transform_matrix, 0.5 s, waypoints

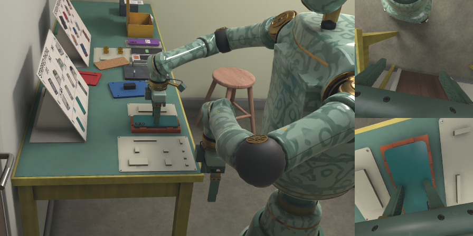R 441 -344 40, 0 0 -100, -4 100 0, 41. L 335 126 118, 0 1 -100, 0 100 1, 110. Base. Camera 581 1031 859, -14 -85 -51, -99 10 9
right matrix: -0.999 -0.038 -0.002 0.441 -0.038 0.999 -0.001 -0.344 0.002 -0.001 -1.000 0.040; gripper: 0.041
left matrix: -1.000 -0.001 -0.001 0.335 -0.001 1.000 0.006 0.126 0.001 0.006 -1.000 0.118; gripper: 0.110
base: 0.000 0.000 0.000

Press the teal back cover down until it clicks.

right matrix: -1.000 -0.028 -0.001 0.441 -0.028 1.000 -0.001 -0.344 0.001 -0.001 -1.000 0.031
left matrix: -1.000 0.001 0.002 0.335 0.001 1.000 0.003 0.126 -0.002 0.003 -1.000 0.118
